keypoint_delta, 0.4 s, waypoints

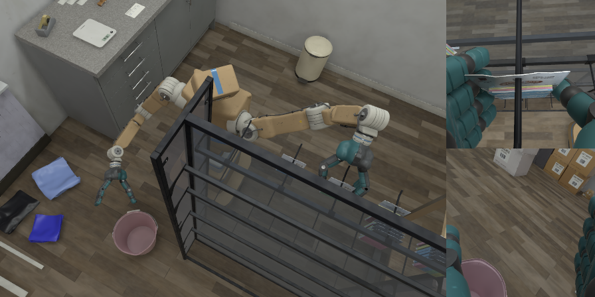R -482 1692 551, 11 23 -97, -91 -38 -19, 156, tips 0 -96 181, 43 93 184, 14 93 184, -14 93 184, -43 93 184. L 461 1021 391, -28 71 -65, -89 7 46, 74, tips 0 52 180, 43 -48 183, 14 -48 183, -14 -48 183, -43 -48 183. Camera 2385, 5 88 46, 100 -6 0

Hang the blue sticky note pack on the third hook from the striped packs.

R501501500499499500499499500 L500500500495501504507499498t500503500i500496500m500496500r500496500l500496500
